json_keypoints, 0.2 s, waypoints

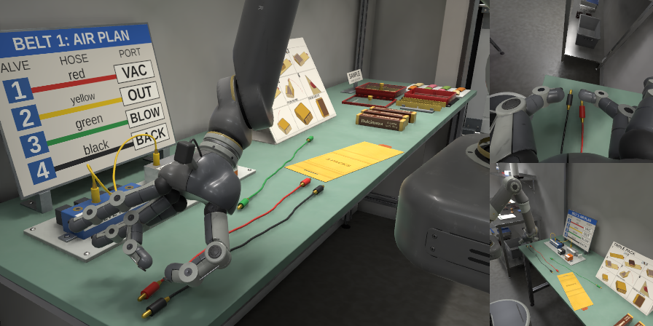R 427 247 65, -4 73 -68, 98 17 12, 23, tips 0 -24 158, 30 125 157, 0 22 160, -30 123 158. Camera 14 598 406, 58 -75 -34, -79 -61 1
{"arm": {"points": [432.3, 159.2, 146.1, 406.1, 243.5, 62.0, 448.1, 250.9, 67.3], "thumb": [0.0, -24.1, 157.8], "index": [30.3, 124.5, 156.6], "middle": [0.0, 22.1, 160.3], "ring": [-30.3, 123.4, 158.2]}}

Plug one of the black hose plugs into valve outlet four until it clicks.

{"arm": {"points": [432.1, 159.4, 142.1, 406.2, 243.7, 57.9, 448.2, 250.9, 63.2], "thumb": [0.0, -24.6, 157.6], "index": [30.3, 124.3, 157.0], "middle": [0.0, 22.2, 160.6], "ring": [-30.3, 125.3, 156.9]}}
